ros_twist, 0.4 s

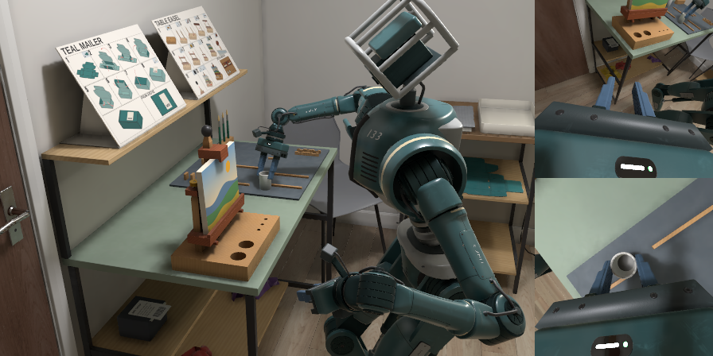R 356 -523 62, 30 30 -90, 72 -70 1, 41. L 312 357 167, 44 -76 -48, -87 -50 -1, 32. Base. Camera 441 1317 835, -5 -92 -39, -100 6 -3

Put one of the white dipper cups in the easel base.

right_twist: {linear: {x: -0.002, y: 0.000, z: 0.021}, angular: {x: 0.02, y: 0.00, z: 0.01}}
right_gripper: {position: 0.031}
left_twist: {linear: {x: 0.000, y: 0.000, z: 0.000}, angular: {x: 0.00, y: 0.00, z: 0.00}}
left_gripper: {position: 0.032}
cmd_vel: {linear: {x: 0.000, y: 0.000}, angular: {z: 0.000}}
